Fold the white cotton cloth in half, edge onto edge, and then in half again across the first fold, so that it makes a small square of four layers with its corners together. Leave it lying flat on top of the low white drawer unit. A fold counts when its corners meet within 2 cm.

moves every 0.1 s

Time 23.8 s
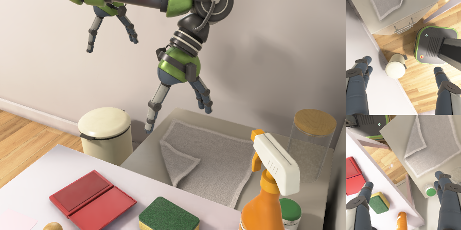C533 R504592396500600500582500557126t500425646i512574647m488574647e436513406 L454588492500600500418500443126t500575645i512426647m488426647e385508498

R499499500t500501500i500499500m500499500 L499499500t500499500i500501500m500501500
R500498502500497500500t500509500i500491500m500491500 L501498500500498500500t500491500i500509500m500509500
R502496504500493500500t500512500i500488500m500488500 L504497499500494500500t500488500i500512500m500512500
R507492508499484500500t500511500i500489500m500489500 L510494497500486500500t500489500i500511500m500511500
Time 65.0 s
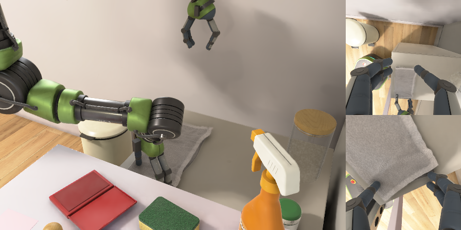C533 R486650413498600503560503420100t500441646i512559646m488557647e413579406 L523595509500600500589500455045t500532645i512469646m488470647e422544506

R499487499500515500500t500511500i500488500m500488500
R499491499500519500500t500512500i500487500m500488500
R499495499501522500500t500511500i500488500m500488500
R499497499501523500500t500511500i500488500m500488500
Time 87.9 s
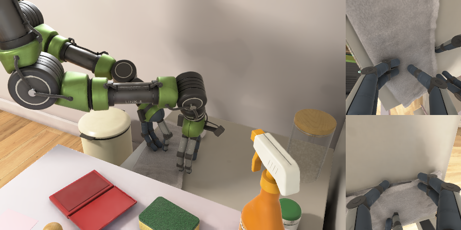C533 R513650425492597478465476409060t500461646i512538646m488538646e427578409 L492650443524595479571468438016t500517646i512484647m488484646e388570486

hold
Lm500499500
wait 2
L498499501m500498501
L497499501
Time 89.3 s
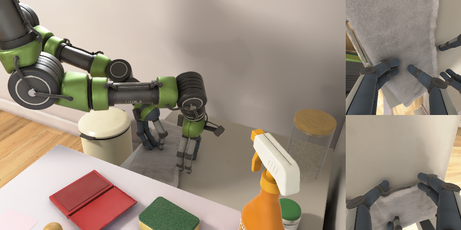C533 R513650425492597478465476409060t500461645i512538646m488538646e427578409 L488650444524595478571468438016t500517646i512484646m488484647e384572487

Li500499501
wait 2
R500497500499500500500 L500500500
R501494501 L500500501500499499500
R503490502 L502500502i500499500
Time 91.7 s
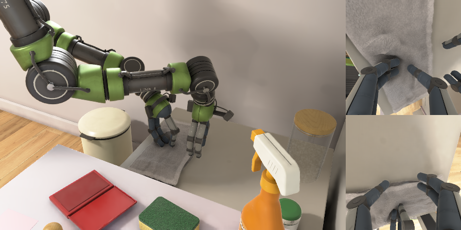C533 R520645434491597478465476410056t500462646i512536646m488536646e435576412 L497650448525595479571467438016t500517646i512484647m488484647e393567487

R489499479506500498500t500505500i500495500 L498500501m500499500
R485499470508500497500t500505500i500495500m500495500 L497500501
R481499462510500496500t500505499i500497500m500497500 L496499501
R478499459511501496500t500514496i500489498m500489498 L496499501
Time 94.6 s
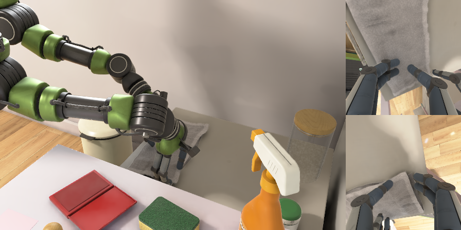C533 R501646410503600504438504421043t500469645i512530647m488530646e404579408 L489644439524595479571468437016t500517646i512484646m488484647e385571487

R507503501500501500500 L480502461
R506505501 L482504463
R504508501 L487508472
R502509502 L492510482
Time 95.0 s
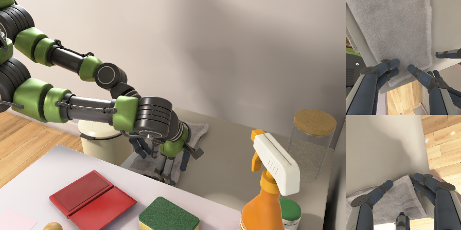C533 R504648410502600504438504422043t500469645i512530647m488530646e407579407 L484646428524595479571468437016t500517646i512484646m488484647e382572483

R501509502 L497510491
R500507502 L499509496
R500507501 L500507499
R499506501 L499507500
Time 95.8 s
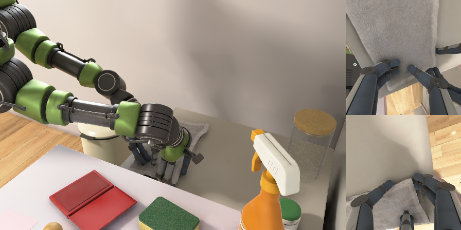C533 R504652411503600504438504422043t500469645i512530647m488530646e408579407 L484650427524595478571467437016t500517646i512484646m488484646e384571482

L496500503
L494500504i500500501
L493500505
Rm500501501 L492500506i500499501
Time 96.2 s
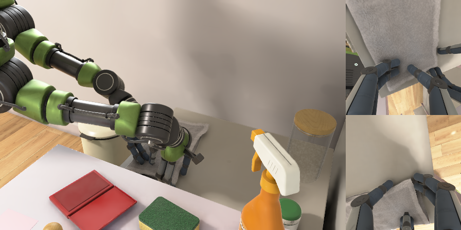C533 R504652411502600503438504422043t500469645i512530647m488530646e408579407 L483650428524595479571468437015t500517646i512485646m488485646e383571482

L492499506m500499501
L493499506
L493500505i500498501m500498501
L495500504
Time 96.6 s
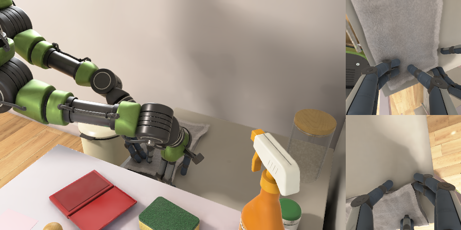C533 R504652411502600503438504422043t500469645i512530647m488530646e408579407 L481650430524595478571467437015t500517646i512485647m488485647e380573484

Rm500501501 Li500497501
Li500497500
L498500501
Rm500501501 Lm500497500
Li500497501
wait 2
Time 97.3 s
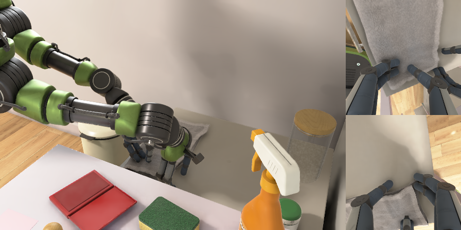C533 R504652411502600503438504422043t500469645i512530647m488530647e408579407 L480650430524595478571467437016t500517646i512484646m488484646e379573484

L498499501m500498501
L498498501500499500500
L497498502
L497498503
L496498504
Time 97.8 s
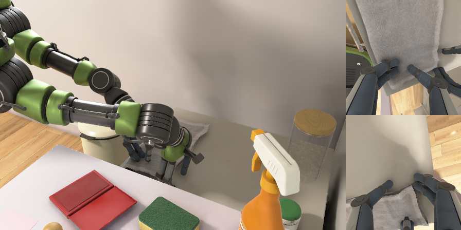C533 R504652411502600503438504422043t500469645i512530647m488530647e408579407 L480650431524595479571468438016t500517646i512484647m488483647e378573485

L496499504
L497499504
L498499503
hold
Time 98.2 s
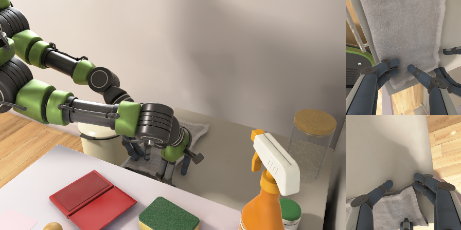C533 R504652411502600503438504422043t500469645i512530647m488530647e408579407 L479650432524595479572468438017t500517646i512483647m488483647e377574485

Rm500502501
Li500499500m500500501
hold
L499499500
Lm500500499
L499498500
R499499500500499499500 L499494500i500500501
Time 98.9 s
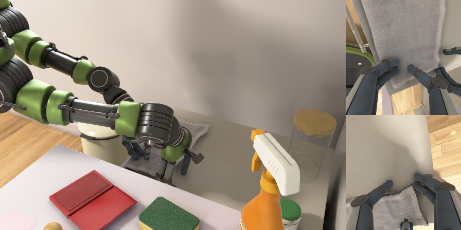C533 R504652411502600503438504422043t500469645i512530647m488530647e408579407 L479650432524595479572468438016t500517646i512483647m488484647e377574485

R499498500 L499488501i500501500
R499495500 L501478505500501499500
R499492500 L501468511500501500500
R499488500m500501500 L494466523502500502500
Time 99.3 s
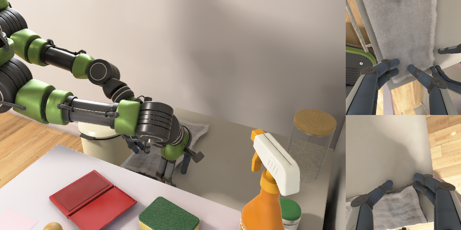C533 R504651411503600503438504421044t500469645i512530647m488531647e408579407 L479644433525595478571467438016t500517646i512484647m488484646e375575487

R498485501m500500499 L484468535504500504500
R494484502500498499500m500499499 L473475544506500507500
R488485504500497500500 L466480548508500508500
R481490506500495500500 L462484548508500509500
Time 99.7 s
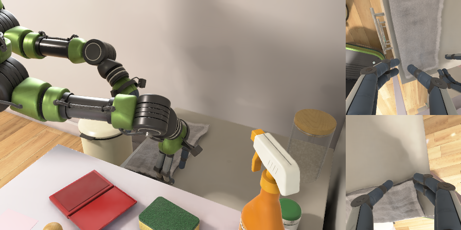C533 R502646411503600504440505420044t500469645i512530647m488530647e406579407 L471635447518597484573476436016t500517646i512484647m488484646e367577491

R477495507500494500500 L460486548509500510500
R474499508500492500500 L459487548509500510500
R473502508500492500500 L459488547509500510500
R472503508500492500500 L461489544508500509500
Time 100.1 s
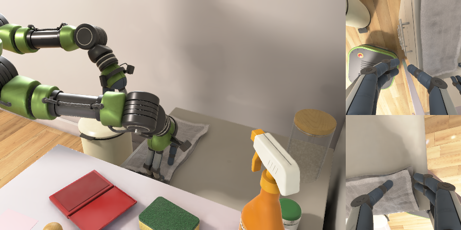C533 R495646414503600504446505416044t500469645i512530647m488530647e400578408 L460632460509599492574488434016t500517646i512484647m488484646e358579495

R472504508500492500500 L465491539507500508500
R474504507501493500500 L473493530506500507500
R477503507501493500500 L481495521
R482502505 L489497512503500503500
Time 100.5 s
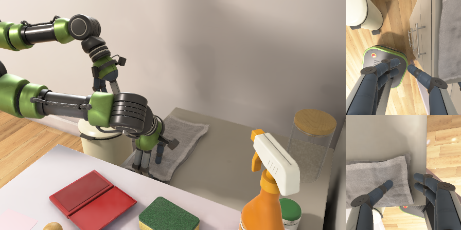C533 R487647416503600504452505412044t500469645i512530647m488530647e393577409 L451629471502600499575498434016t500517646i512484647m488484646e352579497

R488501504500496500500 L494498506
R493501502
R496500501
hold
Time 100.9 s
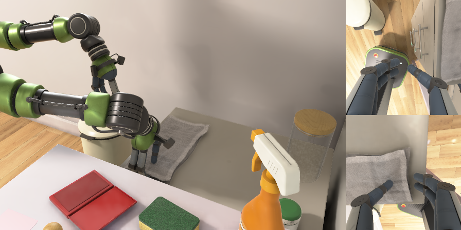C533 R484648417502600504455505411044t500469645i512530647m488530647e391577409 L450629473500600500575500434016t500517646i512484647m488484646e351579497

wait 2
R501503501
R502507502
R502511503
R500513502
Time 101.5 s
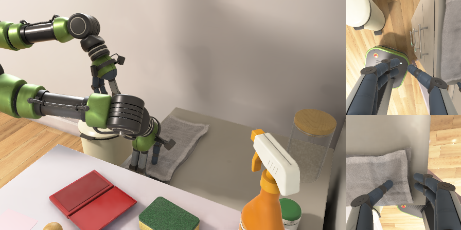C533 R485649417502600504456505411044t500469645i512530647m488530647e392577409 L450629473500600500575500434016t500517646i512484647m488484646e351579497

R500512501
R499509500
hold
hold
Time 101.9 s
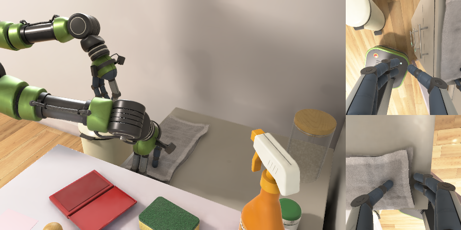C533 R485652418503600505456505411043t500470645i512530647m488530647e393577408 L450629473500600500575500434016t500517646i512484647m488484646e351579497

R499502500
R499502500500501500500
Rt500499501
Rm500499500
R499502500500500500500t500498501
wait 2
R499503500
Rt500499500
Rt500504499i500497499m500497499
Rt500510498i500492499m500493499
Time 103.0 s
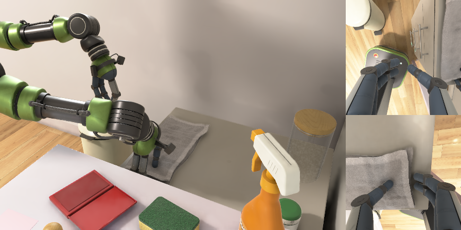C533 R485652418503600505455506411043t500470645i512529646m488530646e392577409 L449629473500600500575500434016t500517646i512484647m488484646e351579497

R500503501t500520494i500485497m500485497
Rt500529488i500478493m500478493
Rt500521492i500483495m500483495
R499501500t500507499i500492499m500492499
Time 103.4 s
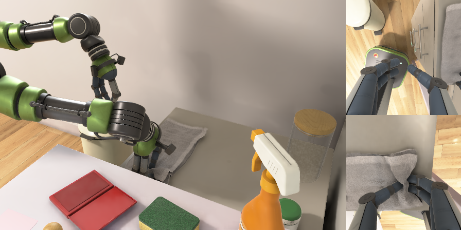C533 R485653418503600505455506411004t500492638i512513642m488513642e393577408 L450629473500600500575500434016t500517646i512484647m488484646e351579497

R499501500t500498504i500499502m500500502
R499502500t500495504i500502502m500502502
R499503500t500495504m500502502
Rt500495503i500501501
Rt500494503i500501501m500502501
hold
Rt500493503i500502501m500503501
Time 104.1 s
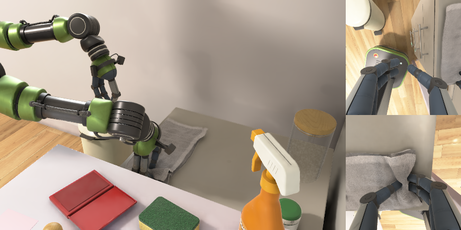C533 R485653418503600505455506411010t500489642i512516645m488516645e393577408 L449629473500600500575500434016t500517646i512484647m488484646e351579497

Rt500490503i500505501m500505501
Rt500487503i500507501m500507501
Rt500487503i500508501m500507501
R499503500t500488503i500507501m500507501
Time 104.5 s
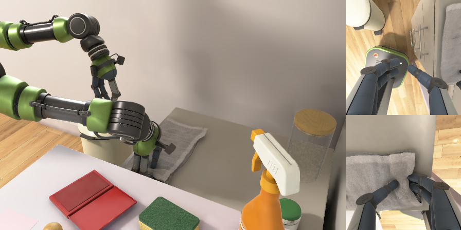C533 R485653418503600505455506411023t500480644i512520646m488520646e393577408 L449629473500600500575500434016t500517646i512484647m488484646e351579497

Rt500490503i500507501m500507501
Rt500491503i500506501
Rt500494502i500503501m500503501
R499504501t500506499i500494499m500494499
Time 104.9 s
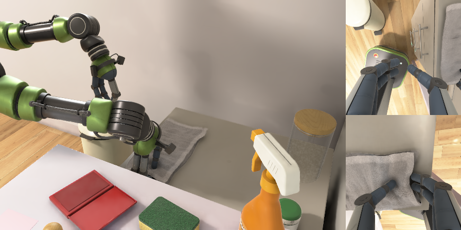C533 R485653418503600505455506411031t500476645i512524646m488524646e393577408 L449629473500600500575500434016t500517646i512484647m488484646e351579497

R499503501t500516494i500486496m500486496
Rt500524489i500479493m500480493
Rt500522490i500481493m500482493
R499502500t500513495i500488496m500488496
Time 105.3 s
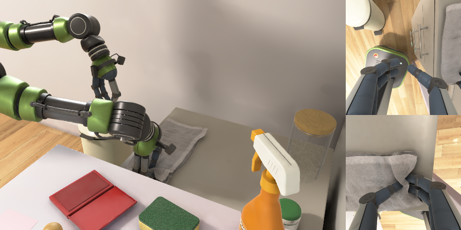C533 R485653418503600505455506411003t500491639i512511643m488511643e393577408 L450629473500600500575500434016t500517646i512484647m488484646e351579497

Rt500507499i500493499m500493499
R500502500t500503501i500496500m500497501
R500503500t500500501i500498500m500498500
Rt500499502i500499500m500499500
R499503500t500498502i500499500m500500501
Rt500496503i500500501m500501501
R499503501t500492504i500504502m500504502
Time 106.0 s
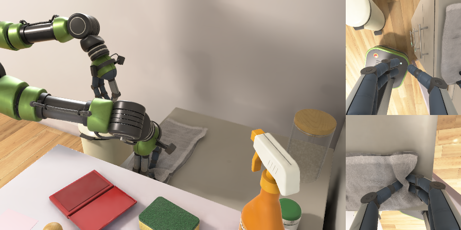C533 R485653418503600505455506411007t500490642i512514646m488514645e393577408 L449629473500600500575500434016t500517646i512484647m488484646e351579497

Rt500498502i500498500m500498500
R500503501t500505499i500493498m500493498
Rt500508497i500490497m500490497
Rt500510496i500489496m500489496
R499503500t500515493i500486494m500486494
